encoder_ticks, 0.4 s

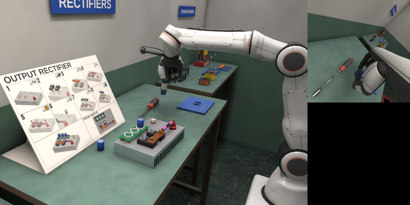R joints -5 9 84 -63 91 49, 637 -70 101, 0 -1 -100, 41 -91 1, 8, tips 25 45 154, 25 85 156, 9 64 89, -14 61 79, -31 59 72. Torso joints 256. Base. Camera 155 950 476, 43 -83 -36, -87 -48 6
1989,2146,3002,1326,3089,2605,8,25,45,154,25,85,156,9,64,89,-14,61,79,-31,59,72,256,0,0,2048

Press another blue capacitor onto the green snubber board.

1914,2055,3083,1443,2943,2463,0,26,55,150,27,75,152,9,64,89,-14,61,79,-30,59,72,256,0,0,2048
